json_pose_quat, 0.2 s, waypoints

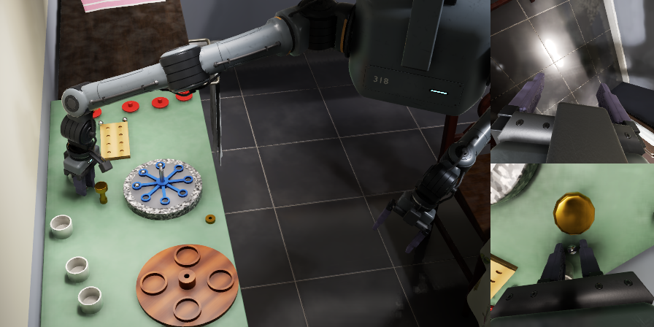R 350 -771 877, -1 -8 -100, 99 -10 0, 27. L 161 34 789, 26 -38 -89, -15 -92 35, 94. Base. Camera 1464 86 2193, -69 -25 -68, -34 94 0
{"right": {"position": [0.350, -0.771, 0.877], "rotation": [0.030, 0.741, 0.670, -0.030], "gripper": 0.027}, "left": {"position": [0.161, 0.034, 0.789], "rotation": [0.190, 0.970, -0.050, 0.146], "gripper": 0.094}, "base": [0.000, 0.000, 0.000]}

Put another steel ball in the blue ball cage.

{"right": {"rotation": [0.030, 0.741, 0.670, -0.031], "gripper": 0.009}, "left": {"position": [0.162, 0.034, 0.789]}}
